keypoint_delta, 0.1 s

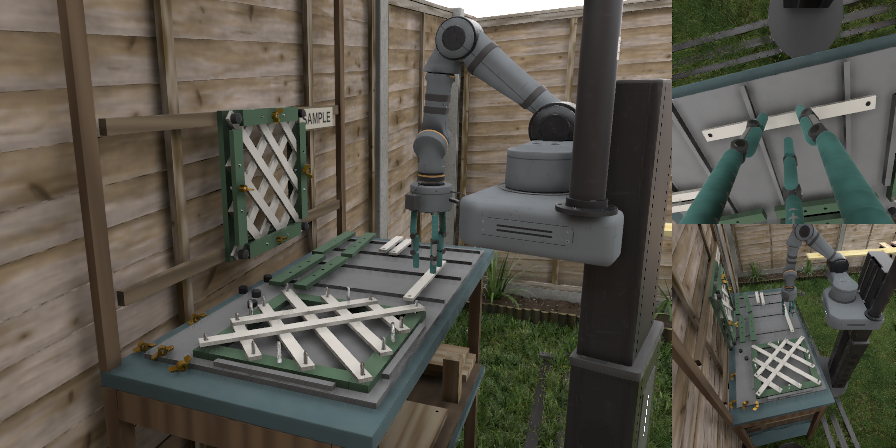R 224 411 1350, 0 100 1, 10 1 -99, 51. Base. Camera 476, 0 22 98, 100 1 0

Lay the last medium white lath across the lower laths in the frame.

R500504500500500500500500500 B500500500
